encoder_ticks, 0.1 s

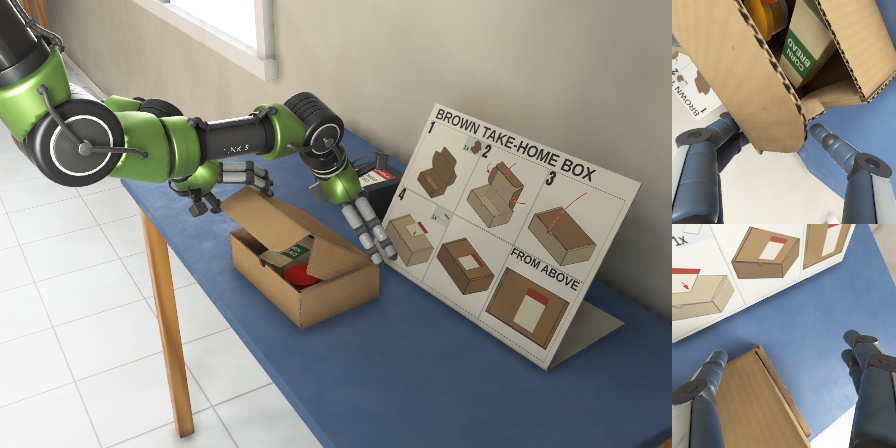R joints -21 15 69 15 -55 100, 619 -59 942, 40 -32 -86, -13 -95 29, 126, tips 0 -73 145, 12 72 146, -12 72 146. L joints -29 -16 97 -30 -76 21, 464 147 950, 85 10 -52, -50 47 -73, 56, tips 0 37 145, 12 -36 146, -12 -36 146. Torso joints 839. Base. Camera 282 -988 1528, 25 84 -49, 96 -29 -1
1813,2216,2837,2215,1426,3189,126,0,-73,145,12,72,146,-12,72,146,1713,1862,3154,1704,1181,2287,56,0,37,145,12,-36,146,-12,-36,146,839,0,0,2048

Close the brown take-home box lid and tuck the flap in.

1716,2345,2652,2100,1394,3405,126,0,-74,145,12,72,146,-12,72,146,1713,1861,3153,1704,1182,2286,53,0,37,145,12,-29,146,-12,-36,146,839,0,0,2048
